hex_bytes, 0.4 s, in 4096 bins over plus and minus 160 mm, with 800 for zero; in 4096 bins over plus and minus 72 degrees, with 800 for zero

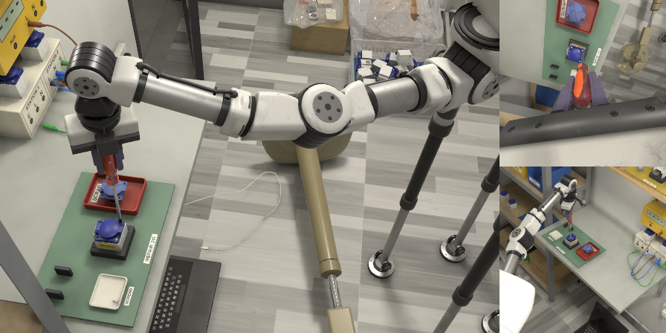R -246 809 630, -7 100 0, 94 6 34, 22. Base. Camera 1066, 0 79 61, 100 0 0

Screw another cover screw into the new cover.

80C7EF80B7FF804D09FF3800800800
